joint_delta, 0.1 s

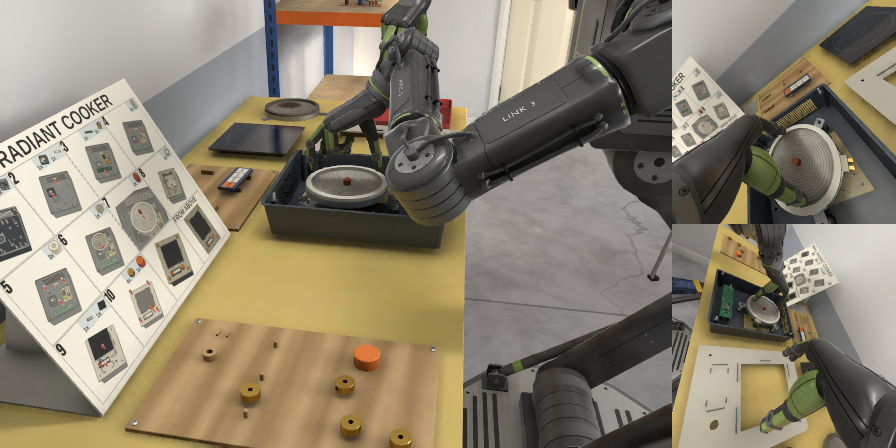R joints 80 88 -73 115 111 -64 -33, 386 -326 201, 0 0 -100, 55 84 0, 96, tips 15 -10 124, 24 103 125, 6 104 125, -10 40 66, -21 40 59. L joints 56 11 -69 107 22 -105 75, 459 -20 91, 0 1 -100, -100 -6 0, 94, tips 15 8 124, 23 -99 126, 6 -103 125, -10 -40 66, -22 -39 59. Torso joints 352. Base. Camera 293 965 506, 16 -87 -47, -98 -18 0

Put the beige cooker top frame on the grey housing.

R496494496491480517526480t500513501i500487500m500488500r500500500l500500500 L522502484504532535470478t500486501i500507499m500512500r500500500l501499499 T501
